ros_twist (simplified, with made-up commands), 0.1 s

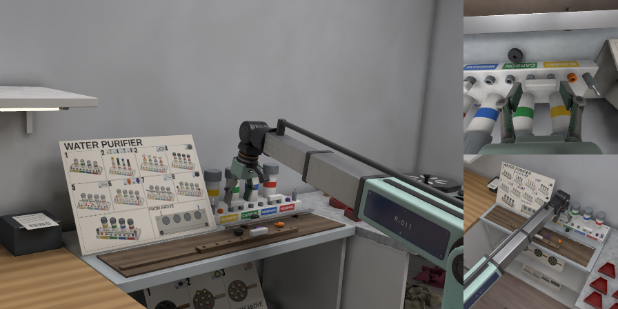R 916 -138 67, 26 0 -97, 0 100 0, 69. Base. Camera -327 943 495, 75 -64 -17, -64 -77 6

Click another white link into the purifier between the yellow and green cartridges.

twist: {linear: {x: 0.001, y: 0.000, z: -0.020}, angular: {x: 0.00, y: 0.00, z: 0.00}}
gripper: {position: 0.069}
cmd_vel: {linear: {x: 0.000, y: 0.000}, angular: {z: 0.00}}
